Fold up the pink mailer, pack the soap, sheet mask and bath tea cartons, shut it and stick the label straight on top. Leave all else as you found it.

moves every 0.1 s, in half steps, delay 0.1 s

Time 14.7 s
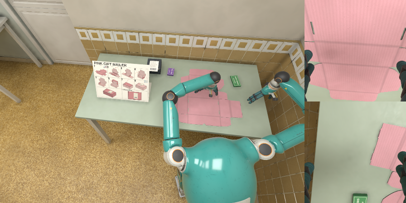C559 R675754402496600501401496485126t500425646i512574647m488574647e712717339 L591764426506598520401504513126t500575645i512426647m488426647e519715386

R475504500501490516500
R468504500501488521500
R464502500502486525500
R458500500506484530500e506514494
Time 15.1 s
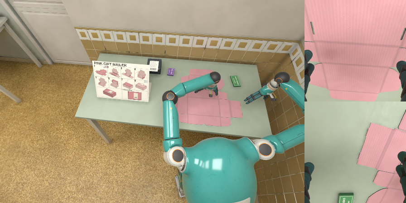C559 R669755402483599501404484477126t500425646i512574647m488574647e713717338 L591764426506598520401504513126t500575645i512426647m488426647e519715386

R451496500507484533500e506516494 Le501508502
R446492502509482537500e506516494
R442490503509482539500
R439480506512484542500
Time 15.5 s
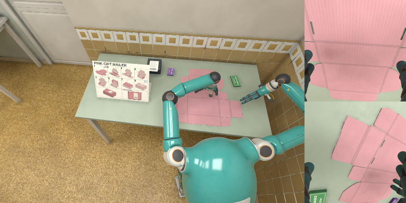C559 R657753402458591503415462463126t500425646i512574647m488574647e714720337 L591764426506598520401504513126t500575645i512426647m488426647e519716387

R439474506514486548500e508520491
R437466509516488552500e508526493
R439456513516492554500e507526496
R445448517519496555500e507528496
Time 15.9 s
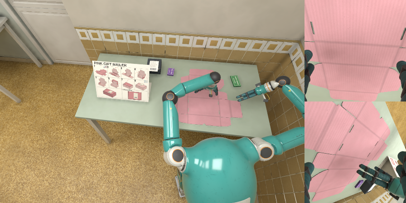C559 R642746404428569506438439450126t500425646i512574647m488574647e715724336 L591764426506598520401504513126t500575645i512426647m488426647e519716387

R451440523520500559500e506528498
R458434531520504559500e506534500
R469432538520510559500e504536505
R480432545518516559500e503538508
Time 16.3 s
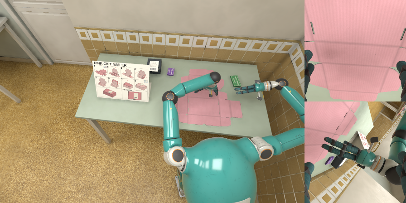C559 R631731410406531514467427440126t500425646i512574647m488574647e717730336 L591764426506598520401504513126t500575645i512426647m488426647e519716387

R490436552513520557500e501536510
R500442561510526554500e499538515 Le500500500
R510454571504530549500e498540520
R516470577497534546500e495542523 Le500498500
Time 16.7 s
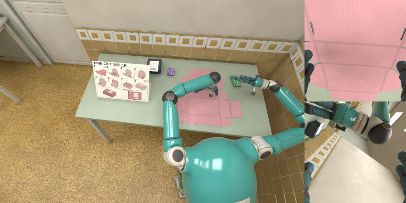C559 R630717423406488531488423437126t500425646i512574647m488574647e717737338 L591764426506598520401504513126t500575645i512426647m488426647e519716387

R516490583488536540500e492540526
R512510585481536532500e490538531
R503536583474532524500e488536534
R494558580467528516500e485536537
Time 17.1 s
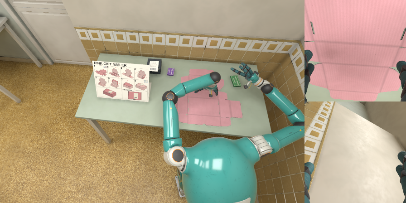C559 R633716443423470556495415448126t500425646i512574647m488574647e715745345 L591764426506598520401504513126t500575645i512426647m488426647e519715387

R476576572462524507500e481530543
R456596557457518498500
R440612540452508489500e476520546
R430614524452500483500e473512550
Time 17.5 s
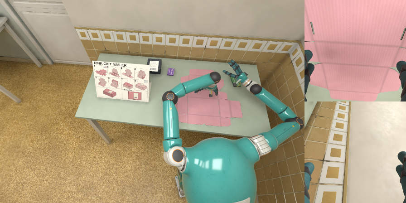C559 R626735458434488574492403477126t500425646i512574647m488574647e711752354 L591764426506598520401504513126t500575645i512426647m488426647e519716387

R432612511450494477500e473502550
R450598513449494475500e471496550
R476576523452496476500e469488551
R495552529452498478500e468484549
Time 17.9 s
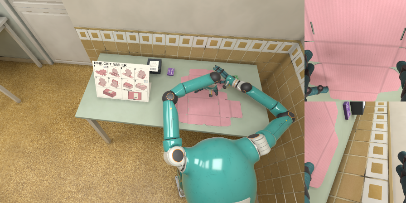C559 R613759462433526569475404513126t500425646i512574647m488574647e704754365 L591764426506598520401504513126t500575645i512426647m488426647e519716387

R507532525453498480500e468478547
R508516516459494480500e467472545
R510508505466488476500e469466540
R516502497474484469500e472460535
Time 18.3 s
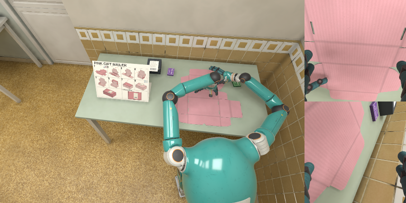C559 R614766466437557553460418541126t500425646i512574647m488574647e697750376 L591764426506598520401504513126t500575645i512426647m488426647e519716387

R523496492483482463500e474456530
R531492491489480462500e480452522
R538488489491478463500e481452519
R542482488492478465500e484456514
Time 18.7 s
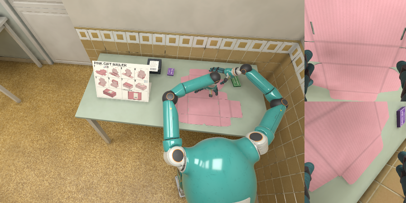C559 R619766464447576538437435542126t500425646i512574647m488574647e691740382 L591764426506598520401504513126t500575645i512426647m488426647e519716387

R543476485493480467500e485456512
R545474482490480470500e486458509
R544470481488482472500e487458505 Le500500500
R540470480490484476500e490462501
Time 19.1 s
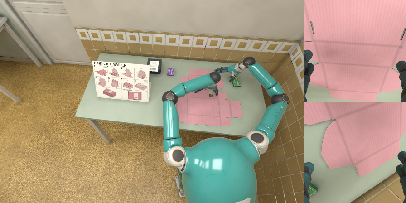C559 R629761460463589525417456533126t500425646i512574647m488574647e688730384 L591764426506598520401504513126t500575645i512426647m488426647e519716387

R535470478490484478500e490466501
R528472478489484481500e488468502
R520478478488486485500e488470502
R509484478492486488500e492476501
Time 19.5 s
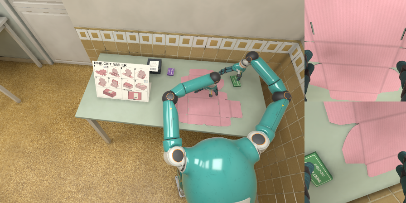C559 R638754454477596513406474524126t500425646i512574647m488574647e686723385 L591764426506598520401504513126t500575645i512426647m488426647e519716387

R502492480492488488500e490478501
R492498484492490490500e487480505
R489502487494492494500e489490506
R490504489494492496500e491494505
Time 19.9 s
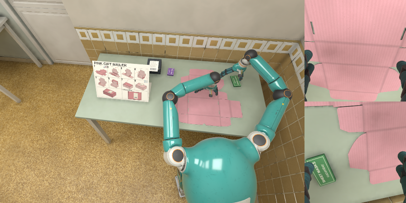C559 R637753450484599505403483516126t500425646i512574647m488574647e684717385 L591764426506598520401504513126t500575645i512426647m488426647e519716386

R491504492495494498500e492492503
R492502494497496497500
hold
R499500498
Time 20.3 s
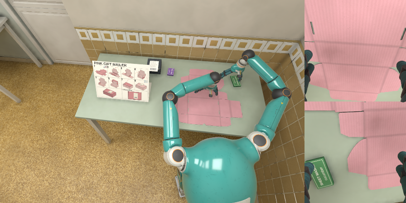C559 R636754448486599502402486513126t500425646i512574647m488574647e682716386 L591764426506598520401504513126t500575645i512426647m488426647e519716387

hold
hold
hold
R499504503t500508500i500492500m500492500 L500502500t500492500i500509500m500509500
R500506506t500512500i500488500m500488500 L500506500t500488500i500512500m500512500
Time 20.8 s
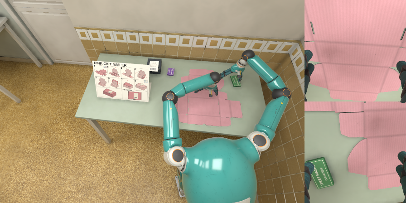C559 R636754448486599502402486513126t500425646i512573647m488573647e682716386 L591764426506598520401504513126t500575646i512426647m488426647e519716387

R501508508t500511500i500489500m500489500 L500508500t500489500i500511500m500511500
R501510508t500509499i500490499m500490499 L500508500t500491499i500511499m500511499
R501510508t500507500i500489500m500489500 L500508500t500493500i500511500m500511500
R501510510t500506500i500489500m500489500 L500508500t500494500i500511500m500511500
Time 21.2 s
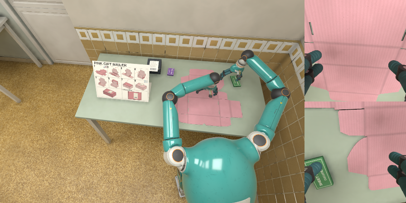C559 R636756450486599502402486513102t500439646i512558647m488558647e681717387 L591765426506598520401504513101t500561646i512442647m488442647e519716387

R502510512t500506500i500488500m500488500 L500510500t500494500i500511500m500511500
R503510514t500507500i500489497m500489497 L500510500t500493500i500505500m500505500
R501512515t500507499i500489492m500489492 L500510500t500492500i500504500m500504500
R501512515t500508500i500487486m500487486 L500512500t500497500i500501500m500501500
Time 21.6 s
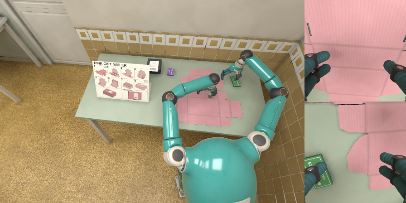C559 R636758453486599502402486513080t500447646i512544645m488544645e680718388 L591767426506598520401504513083t500553646i512453647m488453647e518718387

R503512514t500509497i500488487m500488487 L500514500t500495501i500509500m500509500
R503514516t500509494i500491492m500491492 L500516500t500500499i500501500m500501500
R501516516t500509490i500497496m500497496 L500516500t500498500i500502500m500502500
R501516515t500512487i500498499m500498499 L500516500t500485498i500509499m500509499
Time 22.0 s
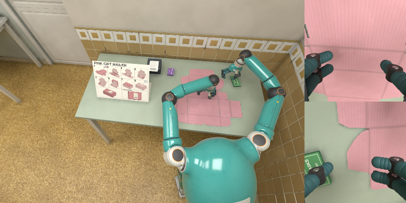C559 R637760455486599502402486513056t500457643i512530632m488530632e678719390 L591770426506598520401504513074t500549646i512457647m488457647e518719387

R501514515t500511490 L500518500t500497500i500498500m500498500
R503516516t500509499i500495499m500495499 L500520500
R503518516500498500500t500495505i500499500m500499500 L500526500
R503518514t500497500 L500534500t500503500
